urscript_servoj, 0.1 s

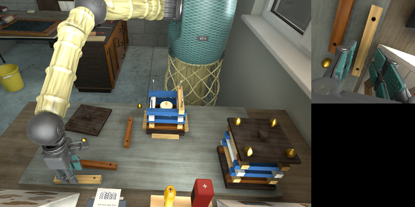R joints 108 32 35 53 -48 -67 -92, 963 -472 898, 0 0 -100, 99 11 0, 38. Torso joints 641. Base. Camera 1261 -151 1514, -74 -8 -67, -11 99 0
servoj([1.8765, 0.5560, 0.6116, 0.9214, -0.8328, -1.1619, -1.6005])
rq_move(168)
set_torso([0.641])
set_base([0.000, 0.000, 0.0000])

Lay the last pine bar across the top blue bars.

servoj([1.8689, 0.5561, 0.6117, 0.9151, -0.8311, -1.1588, -1.6055])
set_base([0.000, 0.000, 0.0001])
